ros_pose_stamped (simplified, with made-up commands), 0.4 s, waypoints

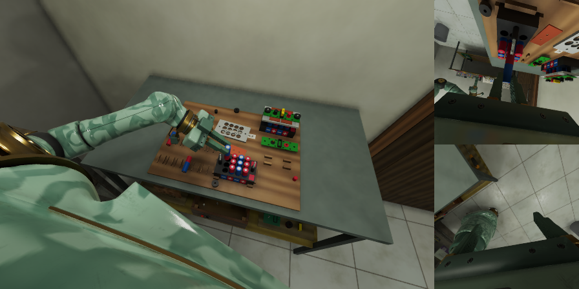R 355 -434 145, 0 0 -100, 0 -100 0, 110. L 395 186 151, 24 -78 -57, 96 28 2, 17. Base. Head 32 55. Camera 118 39 609, 49 31 -82, 54 -84 0
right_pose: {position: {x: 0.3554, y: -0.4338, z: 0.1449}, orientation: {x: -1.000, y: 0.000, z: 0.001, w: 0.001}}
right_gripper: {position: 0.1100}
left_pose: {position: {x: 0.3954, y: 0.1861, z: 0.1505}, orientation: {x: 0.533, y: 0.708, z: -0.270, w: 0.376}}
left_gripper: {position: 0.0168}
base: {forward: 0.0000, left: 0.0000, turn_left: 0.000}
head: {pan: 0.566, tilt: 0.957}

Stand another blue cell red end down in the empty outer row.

right_pose: {position: {x: 0.3556, y: -0.4341, z: 0.1446}, orientation: {x: -1.000, y: 0.000, z: 0.000, w: 0.000}}
left_pose: {position: {x: 0.3961, y: 0.1855, z: 0.1128}, orientation: {x: 0.523, y: 0.711, z: -0.277, w: 0.381}}
left_gripper: {position: 0.0000}
base: {forward: 0.0000, left: 0.0001, turn_left: 0.000}
